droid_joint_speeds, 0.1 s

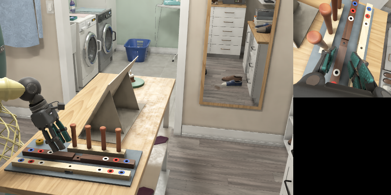R joints 99 92 66 125 60 61 53, 589 -536 79, 43 -8 -90, -20 -98 -1, 45. Torso joints 698. Camera 891 -1576 715, 2 92 -40, 100 -1 1

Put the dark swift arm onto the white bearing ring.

[-0.04, -0.07, -0.06, -0.06, -0.05, -0.08, 0.05, 0.59, -0.001]
